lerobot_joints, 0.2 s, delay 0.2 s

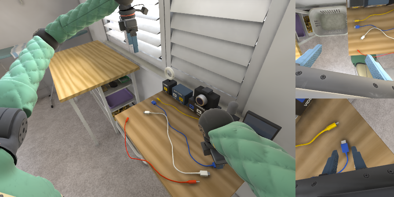R joints 106 22 -113 109 -93 72 -79, 717 42 45, 19 -5 -98, -25 -97 0, 34. L joints 153 80 -129 114 108 -107 33, 573 549 331, 0 0 -100, 0 -100 0, 110. Torso joints 538. Camera 459 -151 575, 16 76 -64, 95 -30 -12
{"right_j1.pos": 106.3, "right_j2.pos": 22.1, "right_j3.pos": -112.5, "right_j4.pos": 109.0, "right_j5.pos": -92.9, "right_j6.pos": 71.6, "right_j7.pos": -79.2, "right_grip.pos": 31, "left_j1.pos": 153.2, "left_j2.pos": 80.1, "left_j3.pos": -129.2, "left_j4.pos": 113.7, "left_j5.pos": 107.9, "left_j6.pos": -107.3, "left_j7.pos": 32.8, "left_grip.pos": 100, "t1.pos": 538.0}

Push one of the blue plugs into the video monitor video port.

{"right_j1.pos": 106.1, "right_j2.pos": 22.0, "right_j3.pos": -112.7, "right_j4.pos": 109.1, "right_j5.pos": -93.9, "right_j6.pos": 71.6, "right_j7.pos": -78.5, "right_grip.pos": 28, "left_j1.pos": 153.2, "left_j2.pos": 80.1, "left_j3.pos": -129.3, "left_j4.pos": 113.7, "left_j5.pos": 107.9, "left_j6.pos": -107.2, "left_j7.pos": 32.8, "left_grip.pos": 100, "t1.pos": 538.4}
